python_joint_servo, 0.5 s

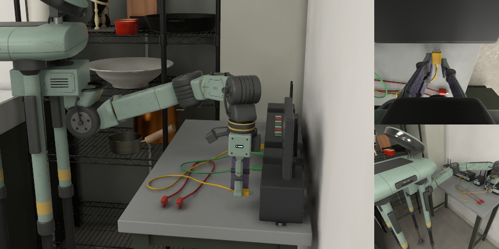R joints 9 108 88 66 -106 -100 -66, 671 -421 933, -2 2 -100, -18 -98 -2, 20. Torso joints 584. Base. Camera 537 -1602 1426, 1 96 -27, 100 -1 -1
arm.servo_j([0.161, 1.881, 1.536, 1.145, -1.856, -1.750, -1.149])
arm.gripper.move(0.020)
torso.move(0.584)
base.move(0.000, 0.000, 0.000)

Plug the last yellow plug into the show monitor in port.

arm.servo_j([0.164, 1.877, 1.539, 1.123, -1.842, -1.747, -1.135])
arm.gripper.move(0.000)
